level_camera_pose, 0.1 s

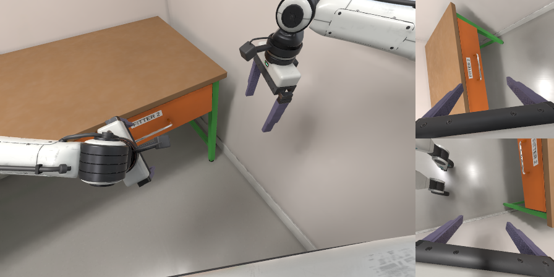R 145 388 403, -5 100 7, -22 -8 97, 127. L -193 450 310, -15 77 62, 43 62 -66, 128. Base. Head -9 53. Camera 1320, 0 80 61, 100 0 0
R536597351495600507478492597127 L452612327485577562543562434128 B500500500 E500500

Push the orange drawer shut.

done
